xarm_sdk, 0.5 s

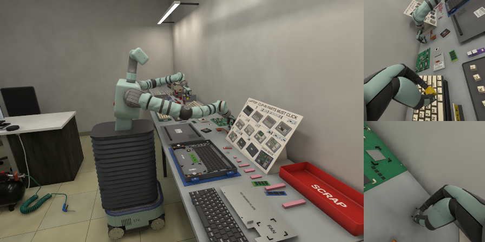R 746 -209 16, 0 0 -100, 100 5 0, 1, tips 13 29 104, 14 49 104, 6 37 57. L 553 256 163, 1 0 -100, -57 82 0, 5, tips 13 -28 104, 13 -53 105, 5 -38 53. Base. Camera 84 -1428 534, 22 92 -32, 97 -24 -3
right.set_servo_cartesian([746.3, -208.7, 15.6, 179.9, -0.2, 92.9])
right.set_gripper_position(9)
right.move_thumb(12.9, 29.3, 103.8)
right.move_index(13.5, 48.8, 104.5)
right.move_middle(5.7, 36.7, 57.5)
left.set_servo_cartesian([552.7, 256.1, 163.3, -179.8, 0.4, -145.1])
left.set_gripper_position(53)
left.move_thumb(13.4, -27.8, 104.1)
left.move_index(13.1, -53.2, 104.6)
left.move_middle(5.1, -37.7, 52.8)
base.move(0.0, 0.0, 0.0)

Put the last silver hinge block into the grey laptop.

right.set_servo_cartesian([728.7, -206.9, 43.5, 178.9, -0.3, 92.6])
right.set_gripper_position(0)
right.move_thumb(13.9, 41.1, 99.7)
right.move_index(15.3, 38.1, 100.2)
right.move_middle(5.7, 36.7, 54.9)
left.set_servo_cartesian([546.8, 223.0, 147.0, -179.7, 0.4, -132.0])
left.set_gripper_position(0)
left.move_thumb(14.9, -39.8, 100.0)
left.move_index(14.8, -41.9, 100.8)
left.move_middle(5.1, -37.8, 52.9)
